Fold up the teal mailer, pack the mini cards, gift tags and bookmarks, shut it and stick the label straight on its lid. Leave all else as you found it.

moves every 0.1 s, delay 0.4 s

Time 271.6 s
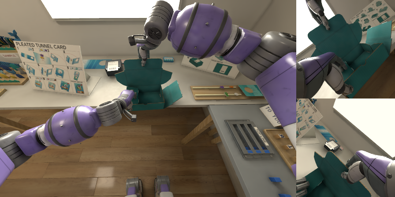C553 R495575358500600501465499594000t520546622i522559627m504554625r487549622e574536306 L479617329505596526481526405054t515488624i521419625m504418625r487417622e403578260

hold
Rt503528483i498484494m501488494r500499500 Lm500500501r500501500
hold
R499501500 Lm501501500
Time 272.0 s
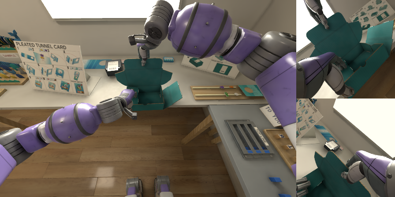C553 R495574358500600501464499593000t520546622i522560627m504553624r487548621e574536306 L479617329505597524481524405066t515493624i521413625m504411625r488411621e403577262

R499503500t502528483r500501500 L499502500497499500500
R499506501 L498502500493499501500m501502500
R499506501 L499501501490500502500m500503500
R498506502r501497498 L499498502488500502500m500504500
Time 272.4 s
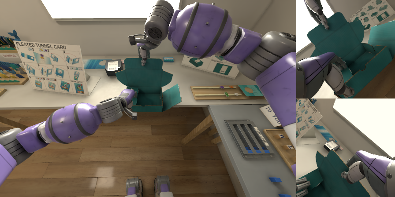C553 R495575358499600501465499594000t520546621i522560627m504553624r487548622e574536306 L479617329505597524481524405066t515493624i521413625m503411626r488412621e403577262

R498506502 L499496503487503503500m500505500
L498496504485506504500
L497496505486510504500m499504500
L496496505488513503500m499504500
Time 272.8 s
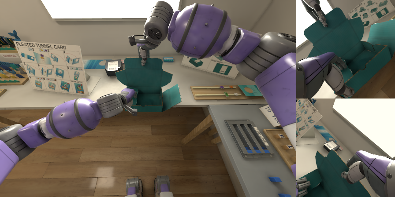C553 R495575359499600502465498594000t520546621i522560627m504553624r487549622e574536306 L479617329503599514481514403067t515493624i521413625m504410625r488412621e404576265

L495498504492515502500
L493500504496517501500
L493501504499519500500
L492501505500520499500
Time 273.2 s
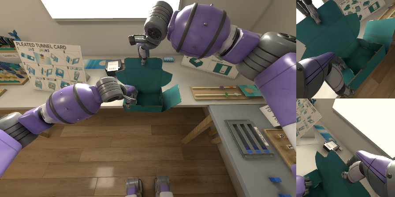C553 R495575359499600502465498594000t520546621i522560627m504553624r488548621e573536307 L478615330498600495470494405065t515493624i521413625m504413625r488412621e405571271

L493501505500520499500m500498500
L493501505500520500500m500497500
L493501505500519500500m500496501
L493502505500519499500m500496501e497491503
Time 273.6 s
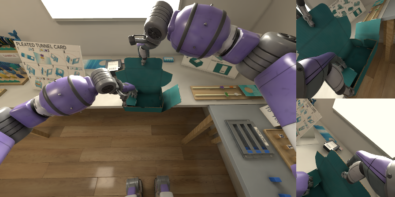C553 R495575360499600502465498594000t520546621i522560627m504553624r488548621e573536307 L475614331494599491447489416063t515493624i521413625m504417625r488412621e403567273

L494503506501519498500m500495501
L494503507501520498500
L494503508501520498500
Rt502528483m501488493r500499500 L494503508501519497500
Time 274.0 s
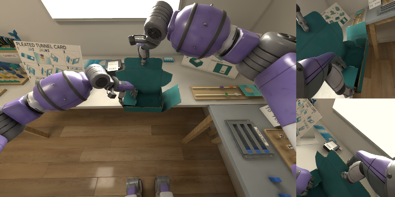C553 R495575359499600502465498594000t520546621i522560627m504553624r488548621e573536307 L473614333493599493425490434064t515493624i521413625m504416625r488412621e401563273

L495503507501517497500m500498500
L496502505501514498500
Rm503490495r500498499 L497502504501509499500
Lm499500500
